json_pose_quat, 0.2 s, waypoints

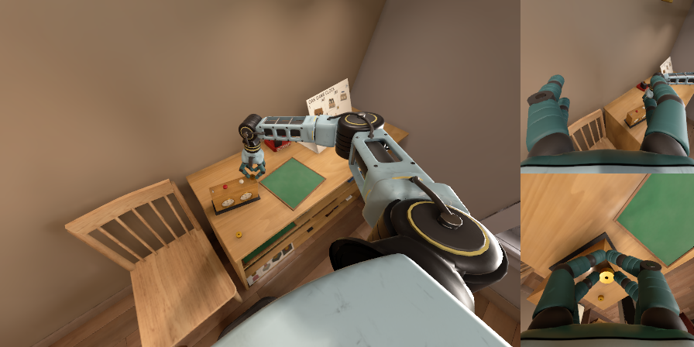R 538 -287 130, 0 0 -100, -65 -76 0, 0, tips 18 -9 128, 19 5 127, -19 16 131, -19 -18 130. L 435 197 561, 79 -60 -14, -61 -79 -1, 112, tips 19 66 131, 19 -66 131, -19 -66 131, -19 66 131. Base. Head -33 48. Camera 119 -43 673, 55 -37 -75, -55 -83 0
{"right": {"position": [0.538, -0.287, 0.130], "rotation": [0.000, 0.937, -0.349, 0.002], "gripper": 0.000, "thumb": [0.018, -0.009, 0.128], "index": [0.019, 0.005, 0.127], "middle": [-0.019, 0.016, 0.131], "ring": [-0.019, -0.018, 0.130]}, "left": {"position": [0.435, 0.197, 0.561], "rotation": [0.208, 0.715, -0.246, 0.621], "gripper": 0.112, "thumb": [0.019, 0.066, 0.131], "index": [0.019, -0.066, 0.131], "middle": [-0.019, -0.066, 0.131], "ring": [-0.019, 0.066, 0.131]}, "base": [0.000, 0.000, 0.000], "head": [-0.584, 0.845]}

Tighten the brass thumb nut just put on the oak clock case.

{"right": {"position": [0.529, -0.293, 0.130], "rotation": [0.001, 0.791, -0.611, 0.001], "gripper": 0.007, "thumb": [0.018, -0.013, 0.130], "index": [0.019, 0.011, 0.129], "middle": [-0.019, 0.012, 0.130], "ring": [-0.019, -0.015, 0.129]}}
